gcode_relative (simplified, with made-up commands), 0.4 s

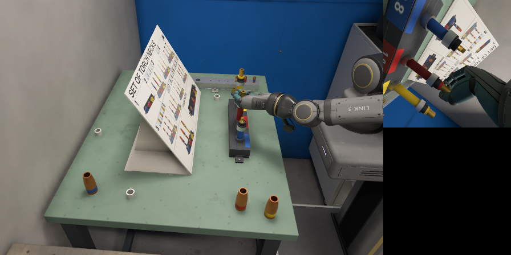R 418 -2 145, 23 -96 -18, 97 24 0, 3, tips 13 32 103, 19 49 105, 5 45 104. Base. Camera 515 742 627, 6 -76 -64, -100 -7 0

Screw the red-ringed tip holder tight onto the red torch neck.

G91 G1 X-2.2 Y9.4 Z-0.5 A0.1 B0.0 C-0.2 S0.0
M100 (thumb) 2.4 13.1 -9.8
M100 (index) -1.5 -9.1 -5.0
M100 (middle) -0.5 -7.2 -4.4
